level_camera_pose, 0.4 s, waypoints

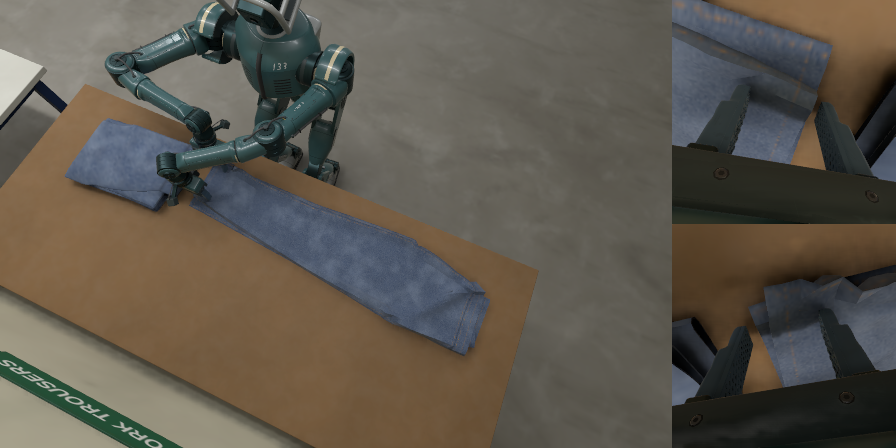R -415 1155 606, -1 98 -20, 91 -7 -41, 57. L -462 1155 499, 9 100 2, -91 7 42, 56. Base. Camera 1181, 0 95 32, 100 0 0
R396789401499598480591493459057 L385789375509600502409507542056 B500500500

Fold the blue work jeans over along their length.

R396791401 L385791375509600502409507542056
